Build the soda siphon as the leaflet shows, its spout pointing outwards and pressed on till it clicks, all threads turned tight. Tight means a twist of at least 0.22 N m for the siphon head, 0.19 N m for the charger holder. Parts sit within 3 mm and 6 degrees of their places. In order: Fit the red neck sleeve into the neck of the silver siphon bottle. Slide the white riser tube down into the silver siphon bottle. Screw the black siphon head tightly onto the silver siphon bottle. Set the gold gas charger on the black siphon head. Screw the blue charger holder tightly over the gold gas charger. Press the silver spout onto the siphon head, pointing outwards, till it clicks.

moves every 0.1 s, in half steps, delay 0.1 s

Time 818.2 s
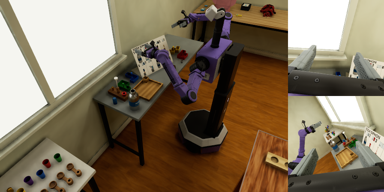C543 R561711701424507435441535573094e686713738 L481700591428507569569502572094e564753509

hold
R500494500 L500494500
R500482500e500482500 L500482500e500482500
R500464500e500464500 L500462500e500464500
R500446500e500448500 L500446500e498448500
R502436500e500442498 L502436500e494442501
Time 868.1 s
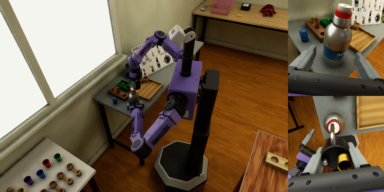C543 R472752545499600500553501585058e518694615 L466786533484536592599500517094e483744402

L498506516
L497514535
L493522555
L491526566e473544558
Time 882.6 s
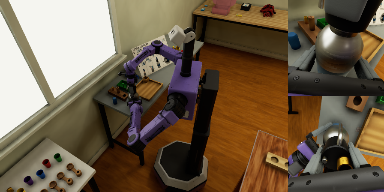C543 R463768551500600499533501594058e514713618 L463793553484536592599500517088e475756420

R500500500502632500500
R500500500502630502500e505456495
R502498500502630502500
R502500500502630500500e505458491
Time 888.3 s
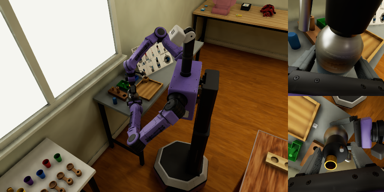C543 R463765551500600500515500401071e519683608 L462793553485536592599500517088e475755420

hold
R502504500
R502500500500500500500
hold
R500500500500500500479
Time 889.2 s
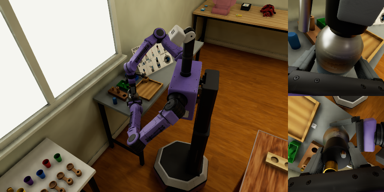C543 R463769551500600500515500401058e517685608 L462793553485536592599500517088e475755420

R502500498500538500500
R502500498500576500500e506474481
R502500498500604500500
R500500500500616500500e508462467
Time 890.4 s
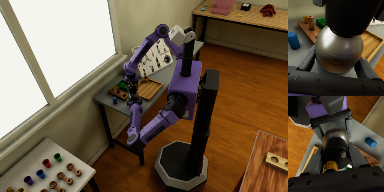C543 R463769551500600499400500497058e522669591 L463793553485536592599500516088e475755420

R502500500502578500500
R502500500500542500500
R502500500
hold
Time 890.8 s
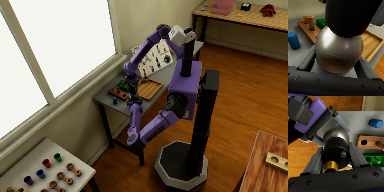C543 R463769550500600500408500540058e524663580 L463793553485536592599500516088e475755420

hold
R502500500502498498513
hold
hold
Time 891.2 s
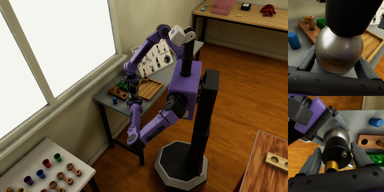C543 R463769551500600500408500539071e524664580 L463793553484536592599500517088e475755420

R500498500500500500500
R502496500
R502480500
R502462500500498500500
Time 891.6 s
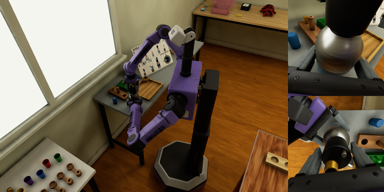C543 R463769551501600500408501539071e524664580 L463793553485536592599500517088e475755420

R500448500500484500500
R502448500500464500500
R500462500500430500500
R502480500500398500500e495518555
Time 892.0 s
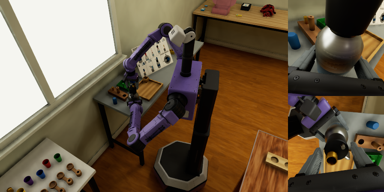C543 R463761551500600500404500527071e527662582 L463793553485536592599500517088e475755420

R500494500500378500500e485532567
R500500500500370500500
R500500500500370500500
R500500500500368500500e482544561
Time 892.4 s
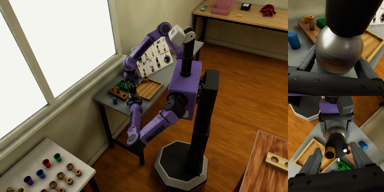C543 R463759551500600500410501457071e525666592 L463793553485536592599500517088e475755420

R502498500500368500500
R500500500500368500500e483552557
R500500500500368500500
R500500500500368500500
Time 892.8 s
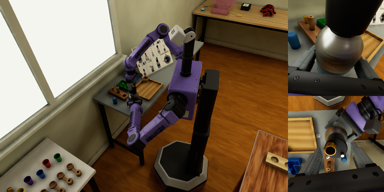C543 R463759551500600501468501405071e522673601 L463793553485536592599500517088e475755420

R502498500500368500500e485550540
R502500500500368500500
R502500500500368500500e487554536
R500500500500368500500
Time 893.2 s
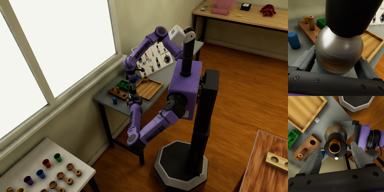C543 R463759551500600500554500416071e519684610 L463793553485536592599500517088e475755420

R500500500500368500500e487552526
R500500500500370500500
R502500500500368500500e489552522
R502500500500368500500
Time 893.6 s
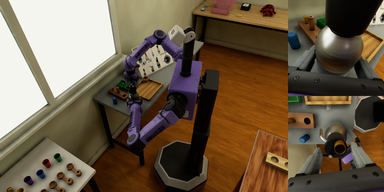C543 R463759551500600500598500480071e517693614 L463793553485536592599500517088e475755420

R502500500500368500500e490552517
R502500500500368500500
R502500500500368502500e489554511
R502500498500368500500
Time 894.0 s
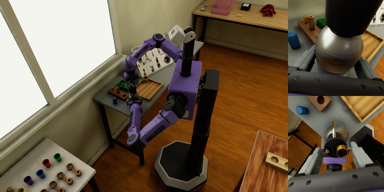C543 R463759551500600500588500548071e516700616 L463793553485536592599500517088e475755420

R502500498500368500500
R500498500500368500500e493550507
R500500500498368500500
R500500500498368500500
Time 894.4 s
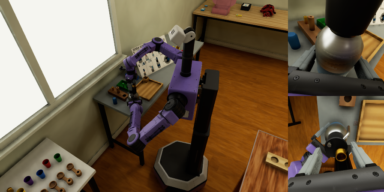C543 R463759551500600500518500598071e514710617 L463793553485536592599500517088e475755420

R502500500500368500500e492550499
R502498500500368502500
R502500500500368502500
R502504500500372500500e493550493
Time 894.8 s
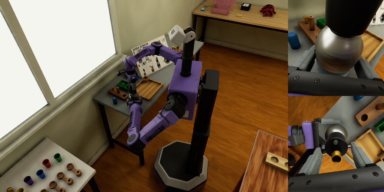C543 R463759551500600500442500581071e513718617 L463793553485536592599500517088e475755420

R502518498500396500500
R502536498500426500500
R500550500500460500500
R500552500
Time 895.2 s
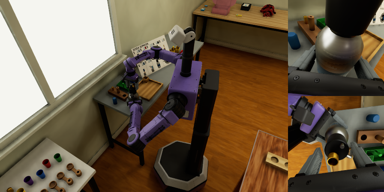C543 R463764550500600500409501543071e512727616 L463793553485536592599500517088e475755420

R502536500
R502518500
hold
hold
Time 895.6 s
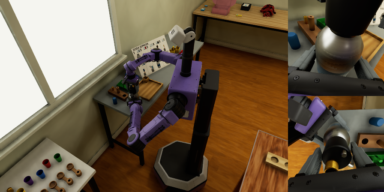C543 R463769551501600500409501541071e512730616 L463793553485536592599500517088e475755420

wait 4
R500500500
hold
hold
hold
R502498500500500500479
hold
hold
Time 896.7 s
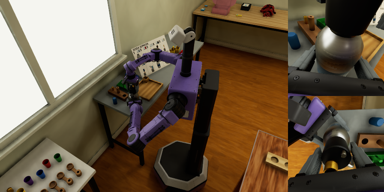C543 R463769551500600500409500541058e513731616 L463793553485536592599500517088e475755420

hold
R500500500500522500500
R500500500500564500500e501484504
R500500500500602500500
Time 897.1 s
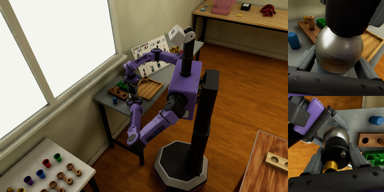C543 R463769551500600500415501553058e513729617 L463793553485536592599500517088e475755420

R502500500500622500500e503464508
R502498500500628500500
R502498500500630500500e501458506
R502498500500630500500
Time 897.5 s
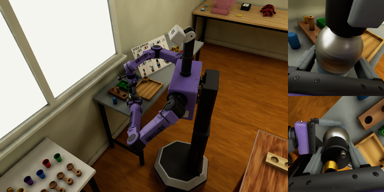C543 R463769551500600499464501593058e513724618 L463793553485536592599500516088e475755420

R502500500500630500500e502462502
R502498500500630500500
R502500500500630498500e502458498
R502500500500630498500
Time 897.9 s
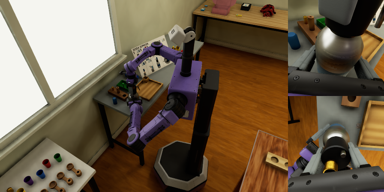C543 R463769551499600499541501591058e514717618 L463793553485536592599500516088e475755420

R502500500500630498500e501460494
R502498500500630500500
R502498500500630500500e503458492
R502498500500630498500
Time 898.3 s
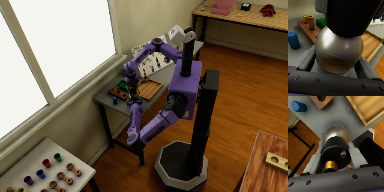C543 R463770551499600500593501536058e514710618 L463793553485536592599500516088e475755420

R502498500500630498500e503460490
R500498500500630498500
R502500500500630498500e504460487
R502500500500630500500
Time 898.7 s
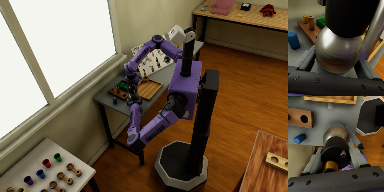C543 R463770551499600500592501460058e515702616 L463793553485536592599500516088e475755420

R502498500500630500500e506458485
R502498500500628500500
R502498500498628500500
R502500500498630500500e507454477
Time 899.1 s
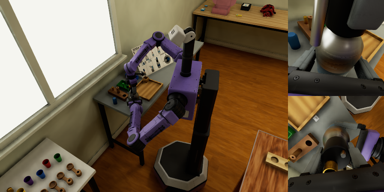C543 R463770551500600501537501407058e516694613 L463793553485536592599500516088e475755420

R502498498498630500500
R502498498498630500500e507458473
R502498498500630500500
R500498500498624500500e508460469
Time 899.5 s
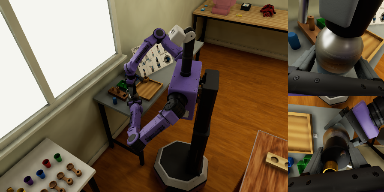C543 R463770551500600501461501408058e517686608 L463793553485536592599500516088e475755420

R500498500498614500500
R500500500498598500500
R502498500500580500500e507472475
R500498500500562500500
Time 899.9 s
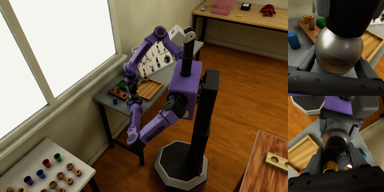C543 R463770551501600500413501451058e518678602 L463793553485537592599500516088e475755420

R500498500500546502500
R500498500500532502500
hold
hold
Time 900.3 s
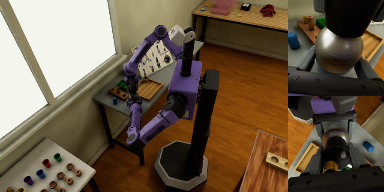C543 R463770551501600500403501475058e519675599 L463793553486536592599500515088e474754420

hold
hold
R500500500500506500518
hold
hold
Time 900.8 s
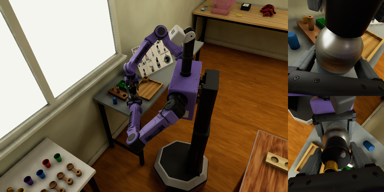C543 R463770551501600500403501477076e519675599 L463793553485536592599500516088e475755420

hold
hold
hold
R502476500
R502450500e521486507
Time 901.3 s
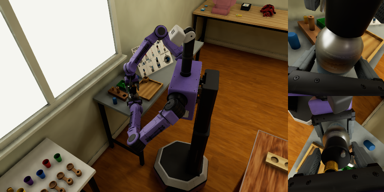C543 R463770551501600500403501478076e519675599 L463793553485536592599500517088e475755420

R502420500500494502500e530478510
R500406502501484504464e534478514
R497408510503462506500e533484520
R494420519505442507500e528496529
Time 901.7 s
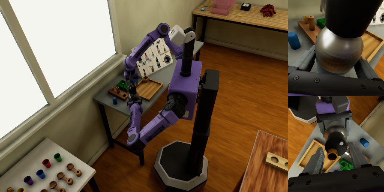C543 R463756551499600501404499472046e523672600 L463793553485536592599500517088e475755420

R488438530508424511500e523508539
R487454538512414513500e518518544
R483468543514408512500e514526547
R481478543515406510500e510530545
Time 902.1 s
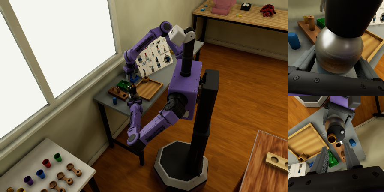C543 R461746556492600503426496433040e528672606 L463793553485536592599500517088e475755420

R481486541517406510500e506534542
R479494541521406509500e505536540
R479500539523408509500e503538538
R477504541525408509500e501540536
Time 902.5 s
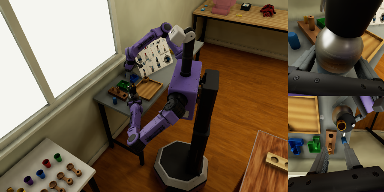C543 R457744564483598507474502403040e530678614 L463793553485536592599500517088e475755420

R475508540527408507500e500540534
R475512540529408506500e500542530
R473516538531410504500e500542528
R472518536533410504500e499542526
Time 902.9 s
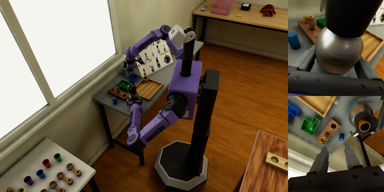C543 R452746571473596511535520408040e530687621 L463793553485536592599500517088e475755420

R470522536535412503500e499542524
R470524536537412503500e499542522
R469528536538412501500e499542520
R469530536540412501500e498542518
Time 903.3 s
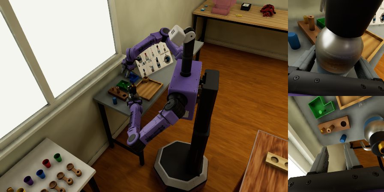C543 R448749577466593514571535439040e529692624 L463793553485536592599500517088e475755420

R466536535542414500500e498542516
R464538535544414498500e498542514
R462542533546416498500
R460546534548416496500
